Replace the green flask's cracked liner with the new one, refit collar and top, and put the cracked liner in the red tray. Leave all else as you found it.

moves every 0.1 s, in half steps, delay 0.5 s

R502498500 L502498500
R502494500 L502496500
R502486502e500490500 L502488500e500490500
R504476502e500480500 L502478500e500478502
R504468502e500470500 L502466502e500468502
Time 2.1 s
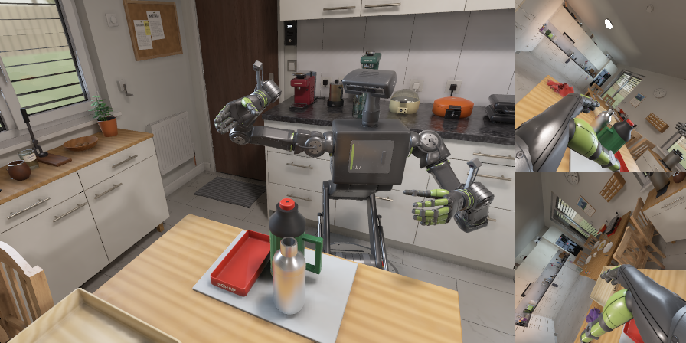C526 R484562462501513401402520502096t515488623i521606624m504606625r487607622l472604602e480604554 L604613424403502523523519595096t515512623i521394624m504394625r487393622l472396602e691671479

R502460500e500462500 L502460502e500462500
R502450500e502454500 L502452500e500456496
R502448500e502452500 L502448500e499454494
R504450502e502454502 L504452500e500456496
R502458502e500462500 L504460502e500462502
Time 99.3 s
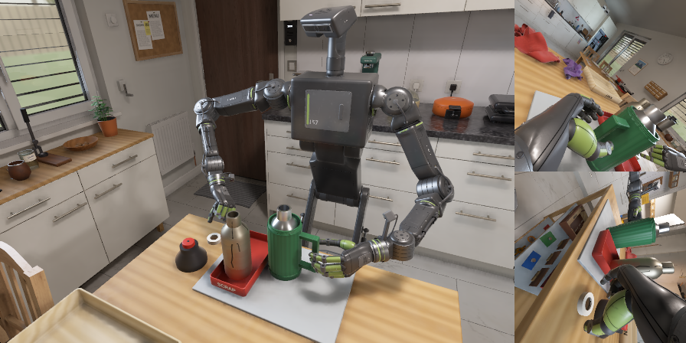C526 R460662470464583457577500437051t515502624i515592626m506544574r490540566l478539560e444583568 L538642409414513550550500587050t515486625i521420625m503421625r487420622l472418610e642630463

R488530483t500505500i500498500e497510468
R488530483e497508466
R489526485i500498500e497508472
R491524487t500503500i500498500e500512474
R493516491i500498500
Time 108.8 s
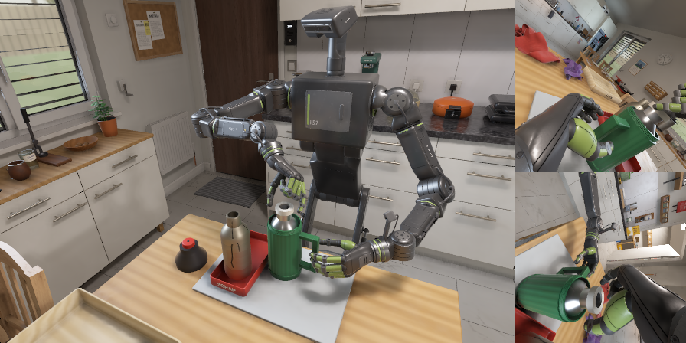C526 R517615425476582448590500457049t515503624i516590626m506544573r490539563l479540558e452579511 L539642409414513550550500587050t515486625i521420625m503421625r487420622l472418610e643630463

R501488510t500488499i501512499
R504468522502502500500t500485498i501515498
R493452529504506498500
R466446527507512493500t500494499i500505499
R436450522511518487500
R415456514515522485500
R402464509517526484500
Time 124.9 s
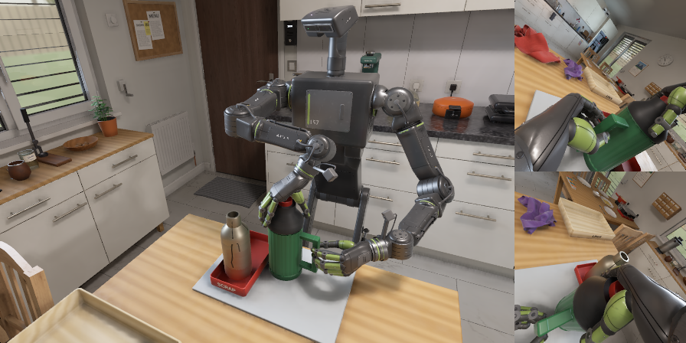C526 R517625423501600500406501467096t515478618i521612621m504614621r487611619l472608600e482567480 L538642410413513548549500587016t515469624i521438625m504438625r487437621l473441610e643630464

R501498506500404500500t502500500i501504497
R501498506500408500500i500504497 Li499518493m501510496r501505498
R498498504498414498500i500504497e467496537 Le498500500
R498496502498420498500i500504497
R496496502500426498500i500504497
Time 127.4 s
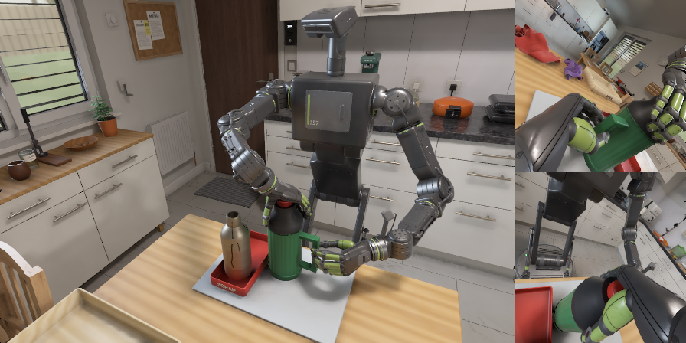C526 R516625425501600501591499541096t514489622i521602625m504602625r487601621l472601604e479576483 L538642410413513548549500587016t515469624i521438625m504438625r487437621l473441610e643631464

R500504502500598502500t505534503e445480553
R500502502500588502500t505533503i498479503m500495500
R500502502500580500500
R500504504500578500500t504531503i499480503m500496500
R500504504500576502500e493488509
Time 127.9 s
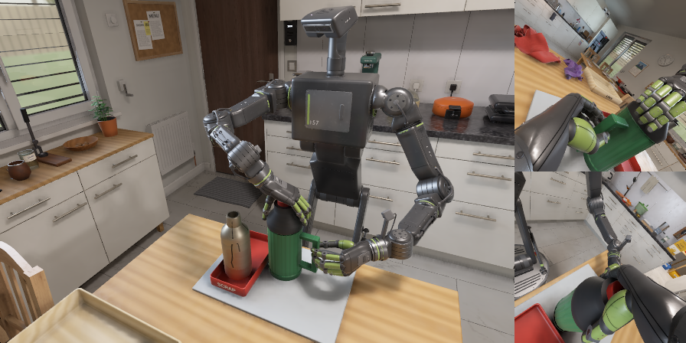C526 R517625425500600501596500472096t514488623i521602625m504602626r488599621l472599605e462576496 L538642410413513548548500587016t515469624i521438625m504438625r487437621l473441610e643631464

R500502504500576502500t502529503i499481503
R502504502500582500500
R502504502500586500500
R502502502502592500500t502528503e538502456
R502502500502596500500
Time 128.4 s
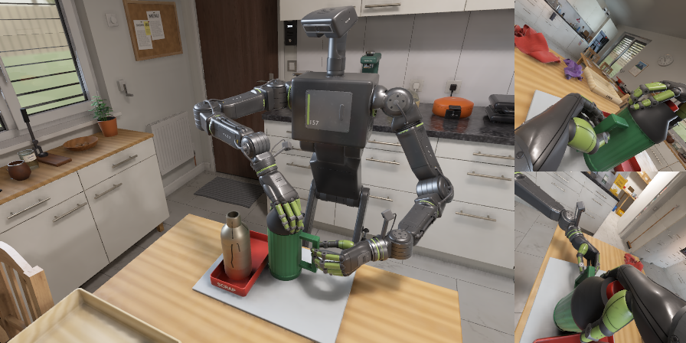C526 R517625424501600501550501413096t516489623i521603625m503602625r488599621l472599605e456570503 L538642410413513548549500587016t515469624i521438625m504438625r487437621l473441610e643630464

R502502502500598500500
R500502502500598500500e565508444
R500502500502598500500
R500504502502598500500e574500449
R502504502502584500500e566480458
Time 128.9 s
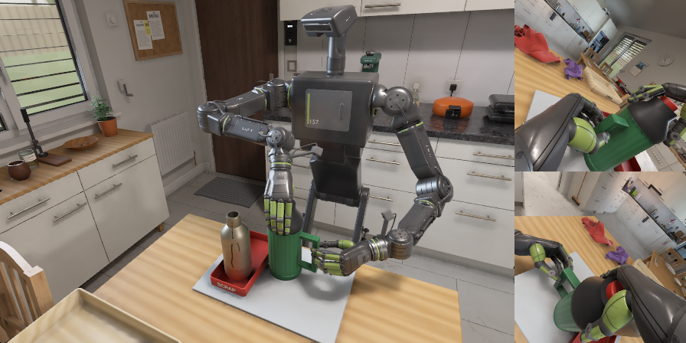C526 R517625423501600501471501404096t516488623i521602625m503602625r488599621l472599605e463570495 L538642410413513548549500587016t515469624i521438625m504437625r487437621l473441610e642630464

R500502502500566500500t502523504i499483503m501497500e555472467
R500502502500544500500t501511502i499493502m501499500e538474478
R500502502500524498500t501500500i500501500m500501500
R500502504500512498500t501498500i500503499m500503500r500503500l500503498e510490495
Rt501496499i500504498m500504500r500505500l500505497e510484495
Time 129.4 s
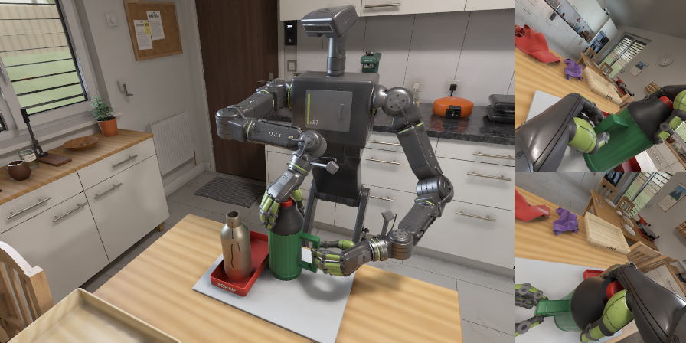C526 R516625423501600500408501462096t515489623i520603625m503602625r488599621l472599605e480570481 L538642410413513548549500587016t515469624i521438625m504437625r487437621l473441610e643630464

R502500502500486500500t501491496i500512494m500512495r500515495l500515490
R502500502500460500500t501489493i500515491r500514495l500512492e477480512
R502498504500434498500t500493495i501515489l500507495
R501496506500414498500t500498498i501508494
R500496504498404498500t499502501i500499501
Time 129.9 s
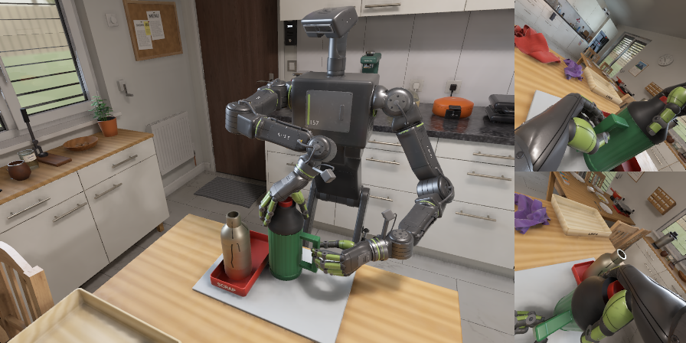C526 R516625423501600500401501484096t515485622i521605624m503605625r487602621l472601604e486565478 L538642410413513548549500587016t515469624i521438625m504438625r487437621l473441610e643631464

R500498504498402500500t497502501i500495504l500501500
R501498506500402500500t499501500
R501498506500402500500t502501500
R501496506500408498500t502500500e452496549
R501498506500412498500
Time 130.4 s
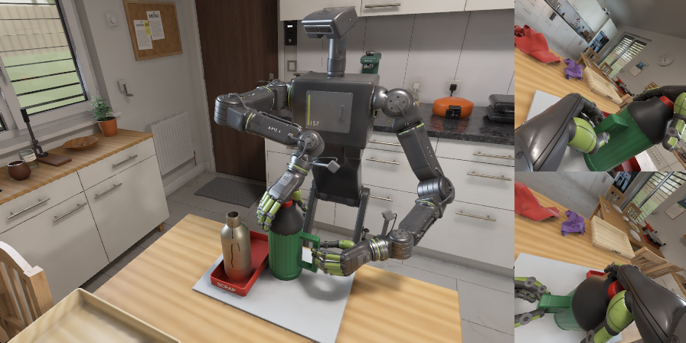C526 R517626423501600501431501427096t515477617i521620615m503616620r487616617l472612597e473561486 L538642410413513548549500587016t515469624i521438625m504438625r487437621l473441610e643631463

R498498504498418498500 Lt504469487i499519492
R498498504500428498500
R498496502500434498500
R498496502498434498500
R496498502498434500500
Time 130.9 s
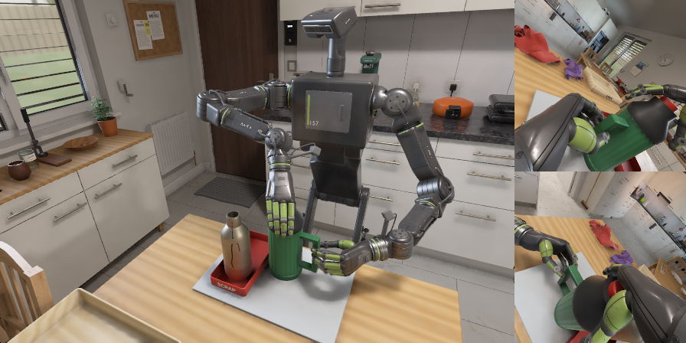C526 R517626424500600502514502401096t515479618i521615619m503616620r487616616l472613596e459560499 L538642410413513548549500587016t515469624i521438625m504438625r487437621l473441610e643631464

R496500504500432500500e511564489
R498500504500424500500e524580480
R496500504500412500500
R496500504500404500500
R498498502498402500500
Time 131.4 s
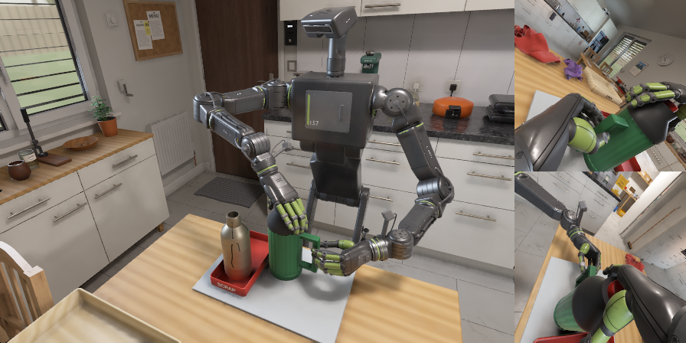C526 R517625424500600501571501430096t515478618i521615619m503616620r487616616l472613596e456565501 L538642410413513548549500587016t515469624i520438625m504438625r487437621l473441610e643631464

R498498502498412500500t500510505i500488506m501487505r500488505l500490507
R498496502500426502500t500511506
R498496502500450502500i500488505m500488504r500489504l500490506
R498498504498478502500t500510503i500491502m500492501r500492501l500496502
Rt499506502i500501500m500497501r500496500l500497502
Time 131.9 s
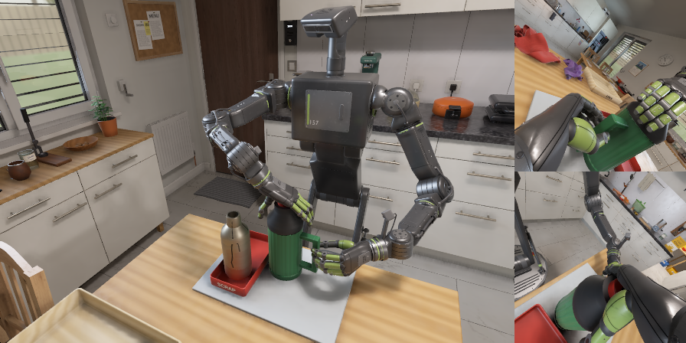C526 R516626425501600501600499505096t515478618i521615619m503616620r487616616l472613596e469577490 L538642410413513548549500587016t515469624i520438625m504438625r487437621l473441610e643631464

Rt499519504i500495502m500494501
Rt500532503i500488503m501491501
Rt500535503i500483503m501488501
R500500502500504500500t500537503i499478504m501483500r500495501l500497502
R502500504500524500500t500534503i499480504r500493501l500496502e479500512
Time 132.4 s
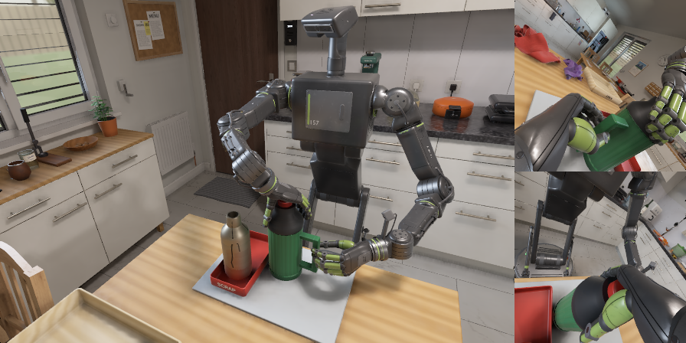C526 R516625425500600501590500543096t516488623i521603624m504603625r488601621l472602604e479576483 L538642410413513548549500587016t515469624i520438625m504438625r487437621l473441610e643631464

R502500504500550500500t500532503i499482504r500494501
R500502502500574500500t500532504m501485500
R500502502500590500500i498484503e429506559
R500502502500598500500
R500502500500598500500
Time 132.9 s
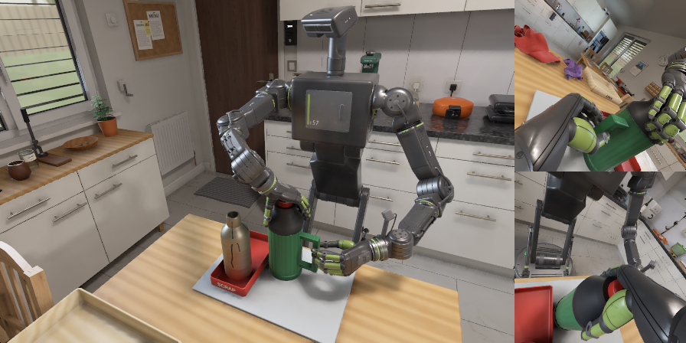C526 R516625425500600501593500536096t515490624i522603625m504602625r487599622l472598606e477576484 L538642410413513548549500587016t515469624i520438625m504438625r487437621l473441610e643631464

R500500500498588500500t501538503i498481503m500484500
R500500500498580500500t501539503e472468527
R500500500500578500500
R500500500500576500500t500538503m501484500e493488509
R500500500500576500500t499535503i499482503
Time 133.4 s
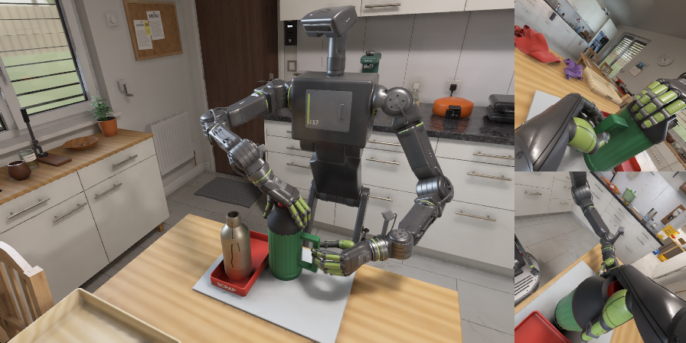C526 R517625425500600502590501457096t515490624i522602625m504602625r487598622l472596607e460576498 L538642410413513548549500587016t515469624i520438625m504438625r487437621l473441610e643631464

R500500500500580500500
R500500500500586500500t499533503i498483503m501485500 L500498502
R500500500500590500500e536504458
R500500498500596500500 Lt503469487r501504499
R498500498500598500500t499532504i498484504r501496500
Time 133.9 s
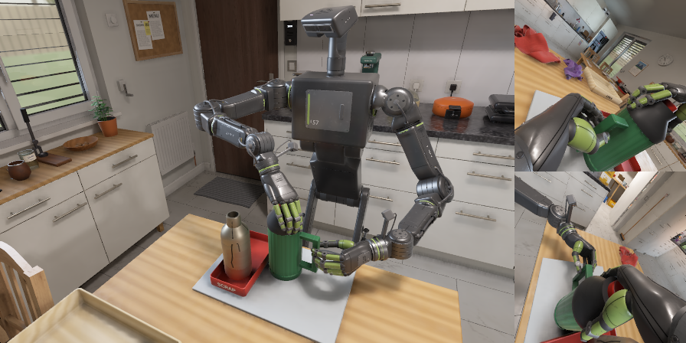C526 R517625424501600501538501408096t516490624i521602625m504602625r487598622l472596607e456570502 L538642410413513548549500587016t515469624i520438625m504438625r487437621l473441610e642630464

R498500498500598500500t500531504e565510444
R498500500502598500500t500530504i498485503m501486500
R498500502502596500500t500535504i498483504e574502449
R498500502502586500500t501539503i498481503m501485500r501496501e564476458
R498500502502570500500t501537503i498482503e557464464
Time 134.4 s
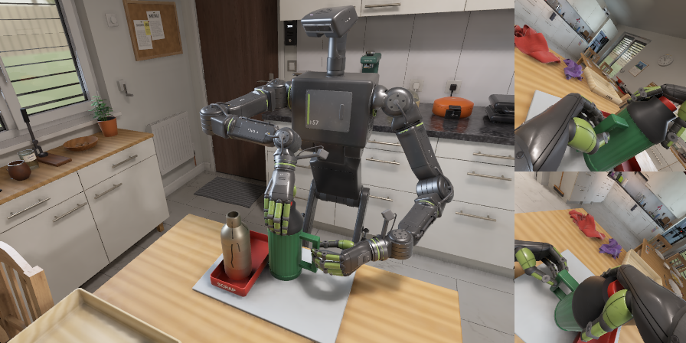C526 R517626423502600500455501411096t515490624i521602625m504602625r487598622l472596607e466572492 L538642410413513548549500587016t515469624i520438625m504438625r488437621l473441610e643631464

R498500504502546500500t500517503i499491502m500493500r500498500e538472478
R498500504502522500500t500499500i500501500m500500501r500500499
R498500502500510500500t500497498i500502499m500502500r500502500l500502499e510484495
R500500504500506498500t500495498i500504499m500504500r500504500l500504498e508484495
R500498504500490498500t500491495i500511494m500510496r500518495l500514492e494486503
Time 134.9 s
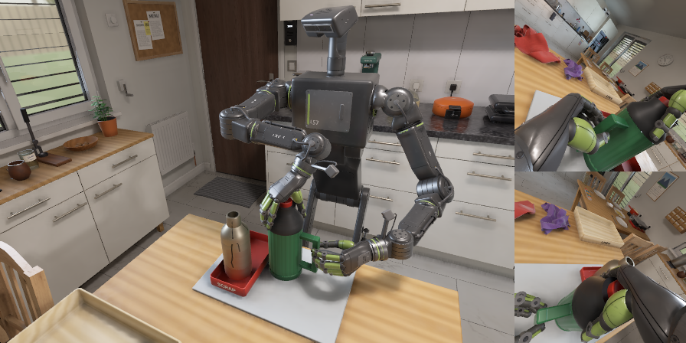C526 R517626423501600500404501473096t515490624i521602625m504602625r487598622l472596607e483569480 L538642410413513548549500587016t515469624i520438625m504438625r488437621l473441610e643631464

R500498502502462500500t499488493i499512493m500512495r500515495
R500498502500434500500t500488492i500514491m500510495l500511493
R500498504500412498500t498491493i500508495m500504498
R501498506500400498500t499493494l500504497
R501498506498398498500t500501500i500497501
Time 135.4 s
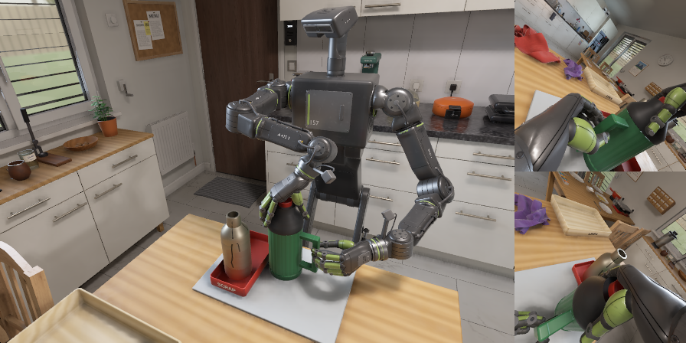C526 R517626423501600500402501481096t515483621i521607624m504607624r487604621l472600605e485565478 L538642410413513548549500587016t515469624i520438625m504438625r488437621l473441610e643631464

R501496506498398498500t501504503
R501496506500398500500t500507505e441492556
R500496504500404500500t501506504
R500496504498412498500t498504502
R498496504498420498500t500503502
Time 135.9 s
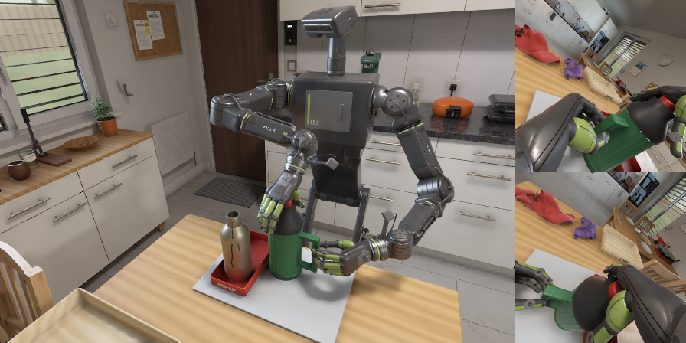C526 R517626423501600501446501416096t514469611i521618617m504616620r487616616l472612597e469562489 L538642410413513548549500587016t515469624i520438625m504438625r488437621l473441610e643631464

R498498504500428498500t502502501
R498496502500432498500t502501501
R498496502498434498500
R498498502498430500500e505552493
R498498504500426500500e518578482
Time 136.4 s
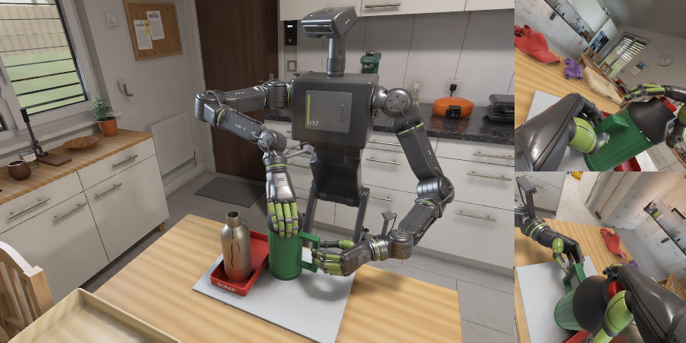C526 R517626424500600502530502405096t513478617i521615618m504616620r487616616l472613596e457561501 L538642410413513548549500587016t515469624i520438625m504438625r488437621l473441610e643631463

R498500504500420500500
R496500504500410500500
R496498504498406500500t500507504i500492505m500491505r500492505l500492506
R498498504498420500500t500513506i500488506m500488505r500489505l500490507
R498498502500440500500t500514505i500487506m500487504r500488504l500490506
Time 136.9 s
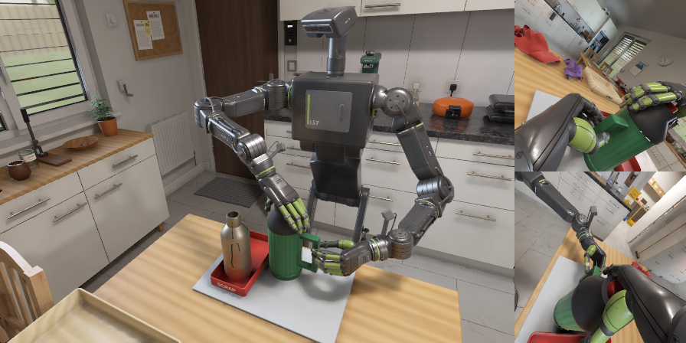C526 R517626424500600502582501443096t515478618i521615618m504616620r487616616l472613596e458572500 L538642410413513548549500587016t515469624i520438625m504438625r488437621l473441610e643630464

R498496502500470500500t500507502i500497501m500499500r500494502l500495503
Rt500509502i500497501m500501500
R498498504t499522504i500490503m500498501
Rt500535503i500482504m500492501
R502498502500506502500i499481504
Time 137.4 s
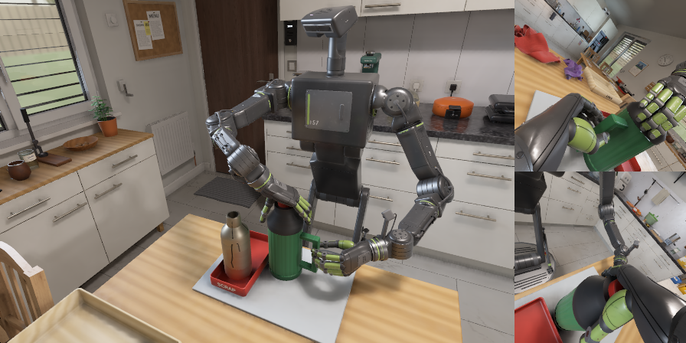C526 R516626425500600501599499514096t515488623i521606624m504605625r487605621l472604603e471577488 L538642410413513548549500587016t515469624i520438625m504438625r488437621l473441610e643631464

R502500502500528502500t500537503i499477505m501487501r500495500l500496502
R502500502498556500500i499476505
R502502502498580500500t500536502e443498552
R502502502500594500500m500488501r501497500
R502502502500592500500
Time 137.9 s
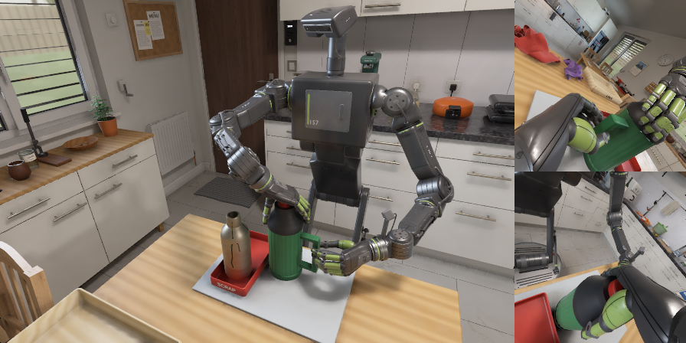C526 R516626425500600501599500516096t516493624i522605624m504605625r487604622l472602604e471577488 L538642410413513548549500587016t515469624i520438625m504438625r488437621l473441610e643630464

R504502500498584500500
R502502500498580500500i498477504r500496501
R502502500500578500500
R502500498500576500500
R502500498500578500500
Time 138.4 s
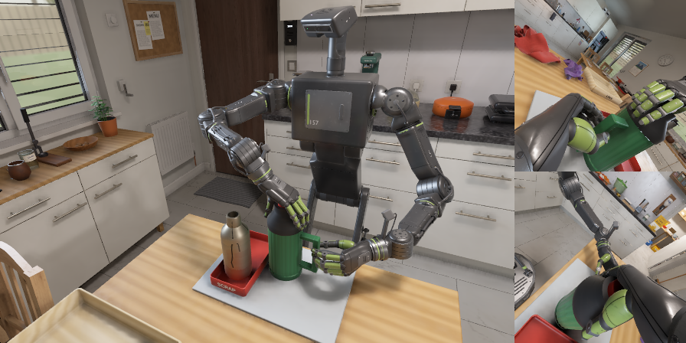C526 R517626425500600502585501448096t515492624i522605625m504604625r487600622l472598605e458575500 L538642410413513548549500587016t515469624i519438625m504438625r488437621l473441610e643631464

R500500498500582502500
R500500500500578502500
R500500500500570500500
R500500500500556500500
R498500500500544502500
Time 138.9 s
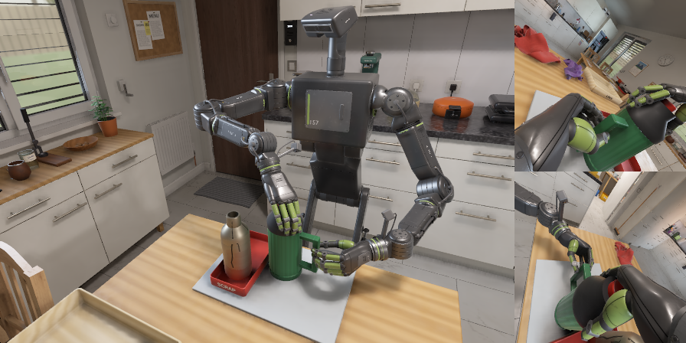C526 R517626424501600501528501404096t515492624i522604625m504604625r487600622l472598605e456570502 L538642410413513548548500587016t515469624i519438625m504438625r488437621l473441610e643631464

R498500500500536502500t502538503i497478504r501497500
R498500500500534500500
R498500502500536500500
R498500502500536500500
R498500502500536500500e524500480
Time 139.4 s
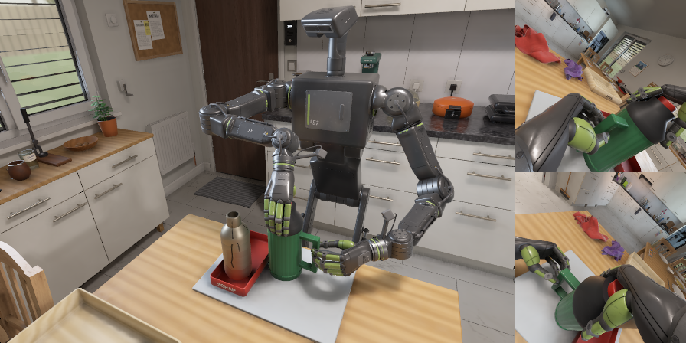C526 R517626424501600501470501405096t515492624i522604625m504604625r487600622l472598605e463572494 L538642410413513548549500587016t515469624i519438625m504438625r488437621l473441610e643631464

R496500502500536500500t503538503i497479504m500489501r501496501
R496500502502530502500
R496500502502520502500t506538503
R498498504500500500500 L498498502
hold
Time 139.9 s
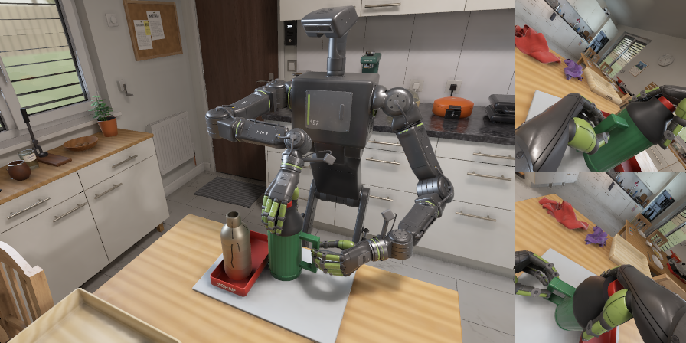C526 R517626423501600500440501420096t513491624i522604625m504604625r487600622l472598605e469573489 L538642410413513548548500587016t515469624i519438625m504438625r488437621l473441610e643631464

R498498502
L500498504
hold
hold
R498500502500506500500
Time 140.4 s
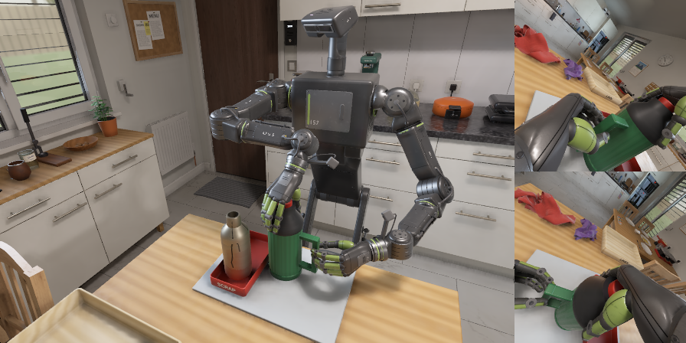C526 R517626423501600500433501426096t515492624i521605625m504604625r487600622l472598605e471573487 L538642410413513548549500587016t515469624i519438625m504438625r488437621l473441610e642631463

R498502500500514500500 Lt504470488i501519493r499504498
R498502500500520500500
R496502500500522500500t508537503m499489501
R496502502500522500500 Li499518493m500511495r500504499
R496502502500522500500t511537504
R496502502502518500500
R496502502502514500500
